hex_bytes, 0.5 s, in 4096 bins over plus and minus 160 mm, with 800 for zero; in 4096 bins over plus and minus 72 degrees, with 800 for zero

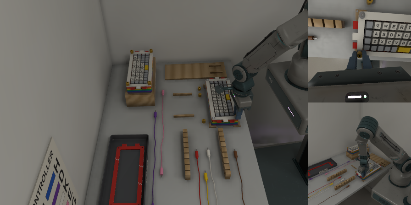R 271 922 900, -1 100 1, -13 -1 99, 14. Base. Camera 980, -5 68 73, 100 7 0

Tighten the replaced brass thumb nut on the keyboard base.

80380780580D7F86F9BD3800800800
